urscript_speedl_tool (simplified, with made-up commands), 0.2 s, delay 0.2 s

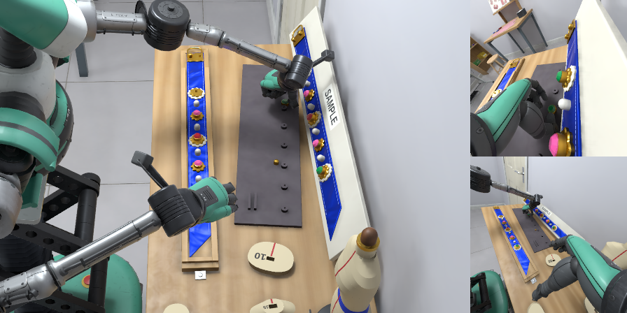R -50 1029 873, -23 91 36, 77 -6 64, 96, tips 15 -12 123, 21 106 124, 4 106 125, -13 107 122, -28 104 102. L 162 1281 1468, 16 98 10, 55 0 -84, 18, tips 17 -24 106, 17 -70 108, 6 -43 74, -10 -40 66, -21 -39 59. Base. Camera 1305, 2 71 70, 100 -2 0

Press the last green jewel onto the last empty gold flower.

right: speedl(in_tool([0.000, 0.000, 0.000, 0.00, 0.00, 0.00]), a=5)
right: rq_move(0)
right: set_thumb([0.000, 0.000, 0.000])
right: set_index([0.000, 0.000, 0.000])
right: set_middle([0.000, 0.000, 0.000])
right: set_ring([0.000, 0.000, 0.000])
right: set_little([0.000, 0.000, 0.000])
left: speedl(in_tool([-0.004, -0.004, 0.017, 0.00, 0.00, 0.00]), a=5)
left: rq_move(207)
left: set_thumb([0.000, 0.000, 0.000])
left: set_index([0.000, 0.000, 0.000])
left: set_middle([0.000, 0.000, 0.000])
left: set_ring([0.000, 0.000, 0.000])
left: set_little([0.000, 0.000, 0.000])
set_base([0.000, 0.000, 0.00])
